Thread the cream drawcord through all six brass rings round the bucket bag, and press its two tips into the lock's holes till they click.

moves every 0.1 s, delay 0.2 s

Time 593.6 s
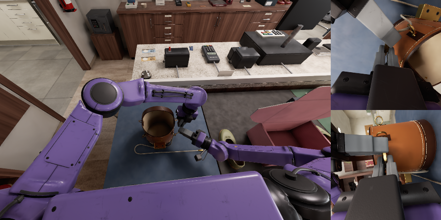C556 R518644314416510554513599501009e629590262 L520646321480597488402479494009e458562298 E494556

hold
hold
hold
hold
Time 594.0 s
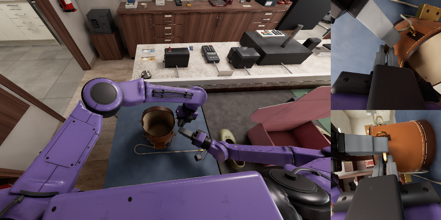C556 R518644314416510554513599501009e629590262 L520646321480597488402479494009e458562298 E494556

L500500500500500500510
L500500500500500500506
hold
L501492501
L504481503500499500500
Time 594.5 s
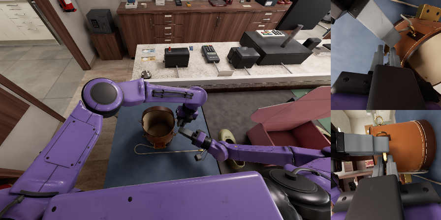C556 R518644314416510554513599501009e629590262 L520646321480597489402480494015e458562298 E494556

R499500502500498501500 L503478509500496501500
R498500506500493502500 L498485517500493502500
R497500509500489503500 L493494522500490503500
R495501511499488502500 L490499525500489503500
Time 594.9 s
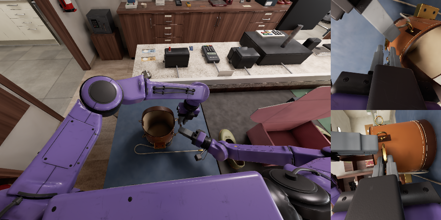C556 R518644315416510553512599501009e629590262 L521640323480597488403479492015e459560298 E494556

R493501509499488502500 L488501524500489503500
R493500508499489502500e495504511 L486501523501489503500
R493499508500491502500e495505510 L488502516501491502500
R495499510 L491506507
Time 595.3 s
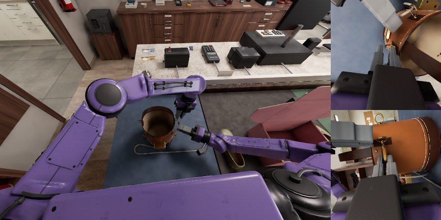C556 R516644318408507538508600502009e627591267 L517640332478596485406475477015e461562297 E494556

R496500513500498501500 L495510500e497507503
R496500514 L497512497e496508503
R497500514 L498512497
R498499512 L498511497
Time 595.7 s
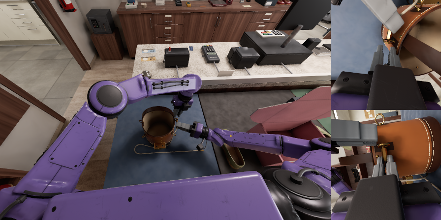C556 R514644322406506534507600502009e626592269 L515642334478596484407474473015e461563298 E494556

R500500509 L498509497
hold
L499502499
hold
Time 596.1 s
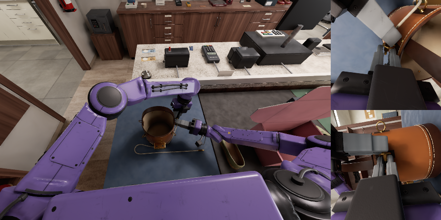C556 R514644326406505534507600502009e624593271 L514646333478596484407474473015e459565298 E494556

L499500500500500500485
hold
hold
L500500500
hold
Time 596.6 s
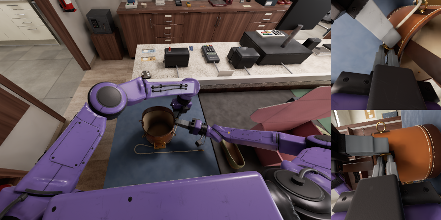C556 R514644326406505534507600502009e624593272 L514646333478596484407474473009e459565299 E494556

hold
hold
R500499500500500500510
R499499500500500500506
hold
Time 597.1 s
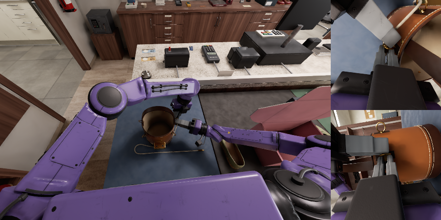C556 R514644326406506534507600502008e624593272 L514646333478596484407474473009e459565299 E494556

hold
R500500500 L499500502500500499500
R501500499 L497500510501500496500
R502500498 L494500520502500492500
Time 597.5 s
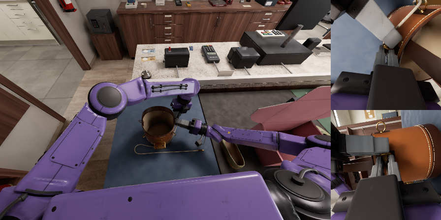C556 R514644326406506534507600502014e624593272 L514646333478596485407474473008e459565299 E494556

R505500496 L492499527503500489500
R511499494 L492500526504499488500
R524499490 L495500518504496493500
R531497491501498499503 L498499508504492499500
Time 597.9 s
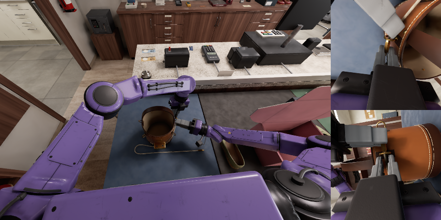C556 R514644325406505534507600502014e625592271 L512646339485598486406482473008e455566300 E494556

R526498506503490497500 L501498503503489504500
R513498525506480494503 L502498501503488506500
R499500540508474492500 L501500503503489506500
R490502542508474491500 L499501505502490505500
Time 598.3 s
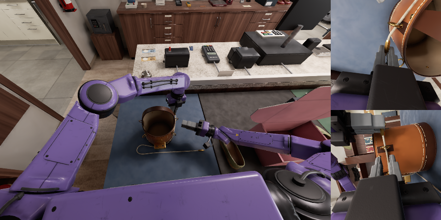C556 R523643323405506531508600504017e628588267 L511646343490599490407487465008e453565301 E494556

R483503529506482493500 L498501504501493503500
R478503513
R474502502
R475502499
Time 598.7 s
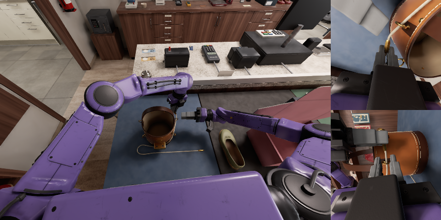C557 R521644336401514502514598517020e619589282 L511646344485598491414483453008e457565298 E494556

R483502500
R492502500500501500480
hold
hold
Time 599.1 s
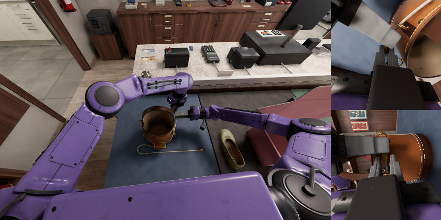C556 R513645337401515501515597518020e616591286 L511646344485598491414483452008e457565299 E494556

R500499499
hold
hold
hold
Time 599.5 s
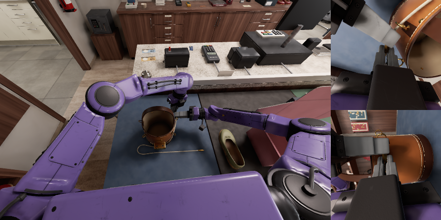C556 R513645337401515502515597518008e616591286 L511646344485598491414482452008e457565299 E494556

L500500500
L500500500501500500510
L500500500501500500507
L500500500
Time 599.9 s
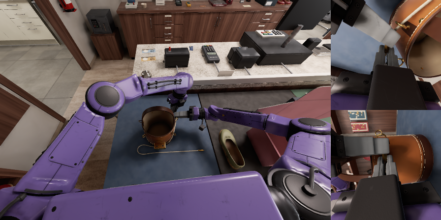C556 R513645337401515502515597518008e617591286 L511646344485598491414482452008e457565299 E494556

hold
hold
L501492501
L503480502
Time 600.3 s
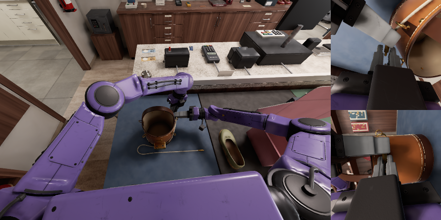C556 R513645337401515502515597517008e617591286 L511646344485598492414483452015e457565299 E494556

R498500501504494493500 L499476506498493499500
R496502502510485482500 L490483509493483498500
R494502505517478472500e485469526 L480493512488474497500
R493503507521475468500e480464529 L475499513485470496500
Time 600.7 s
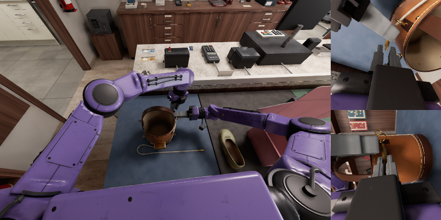C556 R512645337402518499518596520008e616590286 L511640346486598490416483449015e457563299 E494556

R494503508525475468500 L473501511485469494500
R495502507528474470500 L473500508487469493500
R497501506531474472500 L473499505488469492500
R497501507533473475500 L473499503488469491500
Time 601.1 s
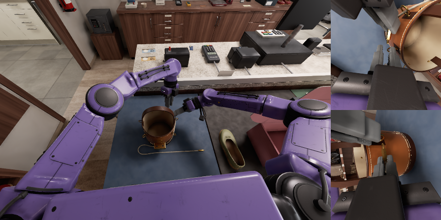C557 R510646339418554482539576552008e610579295 L503639349499595470437476426015e456568299 E494556

R494500508528479481500 L479502500490475493500e463506504
R490500507518487489500 L489507497e476506502
R488500506509495495500 L500512494498495498500e490505502
R488500506505499498500 L505514493e496502500
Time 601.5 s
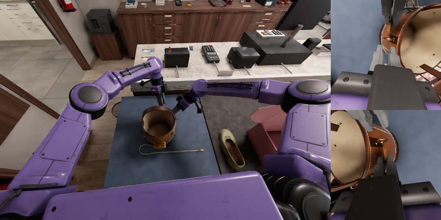C556 R509646342442580486535540585008e602566302 L495639351520590461463470412015e443570302 E494556

R489499506 L506514493e498504501
R489500506 L505513493
R491500505 L503511495
L501506497500500500485
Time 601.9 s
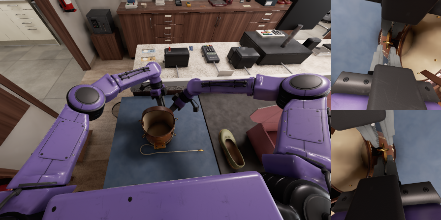C556 R504646344445583490534533588008e596563305 L495644348521589461465469412015e440571302 E494556

hold
hold
hold
hold
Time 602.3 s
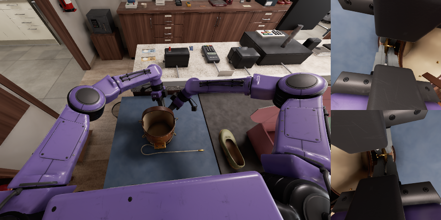C556 R503646345445583490534533588008e594564306 L496646347521589461465469411008e440572302 E494556

hold
R500499500500500500510
R500499500500500500506
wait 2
L498500501501500500500
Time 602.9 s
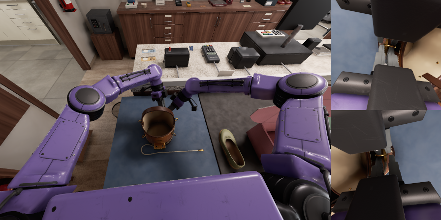C556 R503646345445583490534533588015e594563306 L496646347521589461465469412008e440572302 E494556

R500500499 L490500504503500499500
R502499499 L480500508505500498500
R505496500500500499500 L473500511506500497500
R508490501 L473499511506498497500
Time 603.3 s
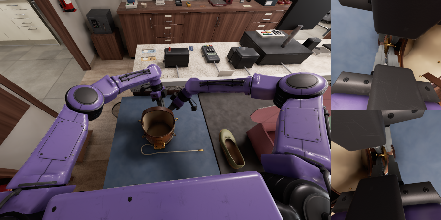C556 R503646345445583490534533588014e594563306 L495646348522590462465471411008e439572302 E494556

R514480502 L481499507506491498500
R515474504501497499503 L489499503505483498500
R501479513505485495500e489495505 L495499500505477499500
R480490520509472490503 L496499500504475499500
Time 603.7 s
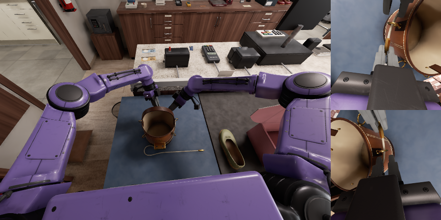C556 R507642345446583490535533588014e597561304 L487646351526592471469479407008e430569301 E494556

R462500523512463487500 L495500502504475499500
R457504521513464488500 L493500504504477499500
R467510512510475492500 L495500503503485499500
R481516502
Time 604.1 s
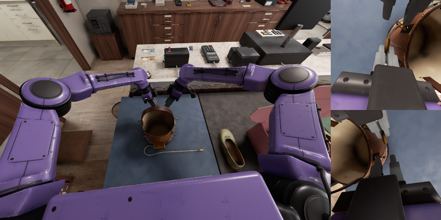C556 R500638352459590484507521598020e586560309 L485646352534593485498485401008e420562299 E494556

R491520497
R495521496
R496514498
R497507499500500500480
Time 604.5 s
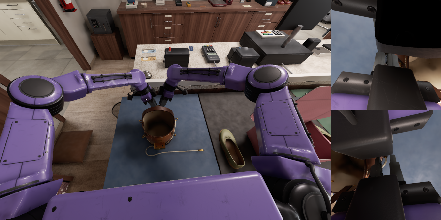C556 R493643353467593484492514599020e573563314 L484646352536593490507487401008e417560298 E494556

hold
hold
hold
hold
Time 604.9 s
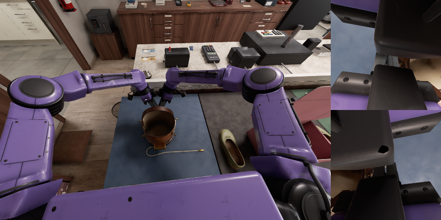C556 R492646353467593484492514599008e573564314 L485646352536593490507486401008e418560298 E494556

hold
R499500500
hold
hold
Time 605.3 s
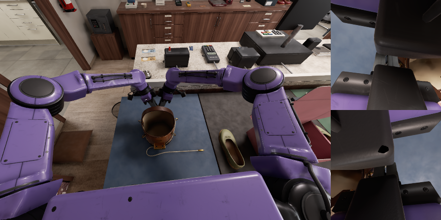C556 R492646353467593484492514599008e572564314 L484646352536593490507486401008e417560298 E494556

L500500500500500500510
L500500500500500500507
hold
L496491500e495497498
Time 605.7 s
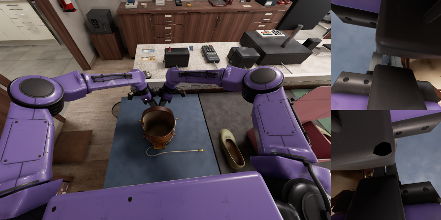C556 R492646353467593484492514599008e572564314 L484646352536593490507486401018e417560298 E494556

L491477501500501501500e491491495
R497500498499496500500 L484473499498495499500
R493499495497488500500 L478481492495487496500
R490499492495481499500 L473493486492479492500
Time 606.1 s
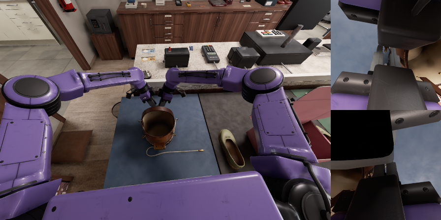C556 R492646352467593484492514599008e572564314 L482642352535593490507487401015e416559297 E494556

R488499493494477499500e474517504 L473498482491475490500
R489500493493476498500e470520503 L474500480492474489500
R491500494493476498500e467518501 L477500478493473489500
R492500494494481498500 L486503482494479492500
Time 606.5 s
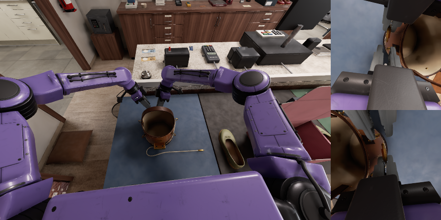C556 R488646350474592469467521592008e564570315 L473639347548588493533475409015e401555289 E494556

R490499493496489498500 L497507489496488495500
R488500493497496498500 L507512496
R488500494497499498500 L511515500
R488500494497500498500 L513516501
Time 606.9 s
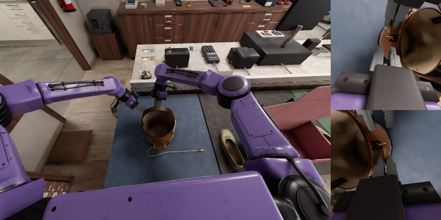C556 R485646348482590460453527584008e556573316 L470640342555583499547468418015e394555284 E494556

R489500495498500499500 L511515501
R491500497 L509512499
L505506500501500500485
hold
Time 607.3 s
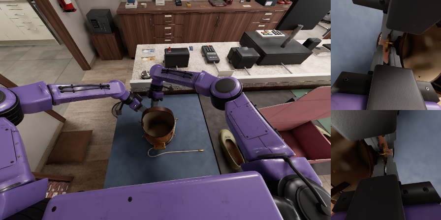C556 R481646346484589457453531583008e550574314 L473646342555583498547467418015e396558287 E494556

hold
hold
hold
hold
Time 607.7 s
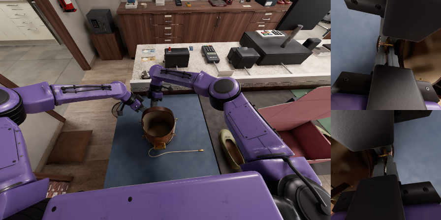C556 R481647346484589458453531583008e549575314 L474647342555583499547468418008e397558288 E494556

R499498499500500501510
R499499499500500501506
hold
L500500500
L498500499499500500500
R501500500 L490500494497500499500
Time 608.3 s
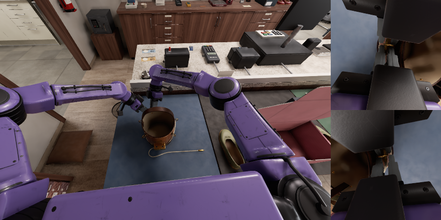C556 R480646346484589458453530583015e549574314 L474647342555583499547468418008e397558288 E494556

R502499501500500499500 L482500489496500498500
R503496503 L475499485495500497500
R502490505 L476499484492497494500
R504481509 L485499485482486485500
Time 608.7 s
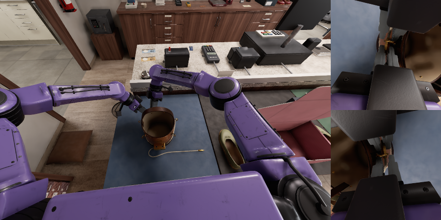C556 R481646346484589458453531583014e549574314 L471647341556583497546465419008e395559286 E494556

R500475510502495499503 L495499487472475475500
R484481504511476496500 L500499491468468466500
R464492492521456493503 L500498493470466460500
R452500479529443493500e454485486 L496497495474465456500
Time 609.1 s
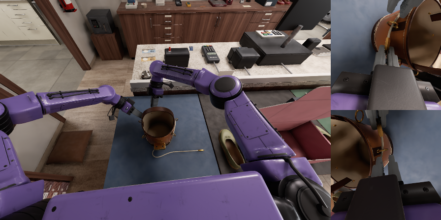C556 R482641349485590458452530582017e548572314 L466646336569572491550444434008e387564281 E494556

R453503474530444495500e471482488 L493496497480468457500
R470507480521461498500 L494497499488477470500
R489513490511481500500
R501517499
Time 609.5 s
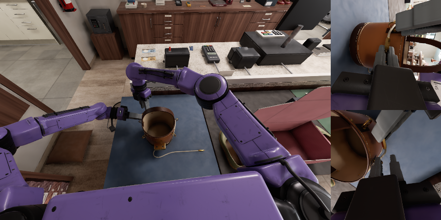C556 R469639344509598484415516549020e535567310 L466645333595529507530407477008e379582270 E494556

R503518501
R501512500 L500501500
R499506499500500500480
hold
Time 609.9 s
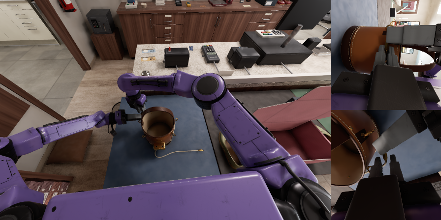C556 R465644342511599496407512536020e532567309 L464645333597517516520403483008e376586266 E494556

hold
hold
hold
R500500500
